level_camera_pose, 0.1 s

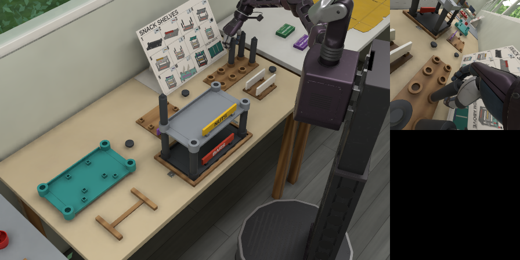R 172 1282 1791, 0 100 0, -75 0 -66, 40, tips 12 13 104, 20 65 105, 6 66 106, -8 34 55, -18 33 50. Base. Camera 1405, 0 71 70, 100 -1 0
R543821698500600500425500434040t500500500i500500500m500500500r500500500l500500500 B500500500

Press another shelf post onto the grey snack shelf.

R543821698500600500425500434021t500512500i500488500m500487500r500500499
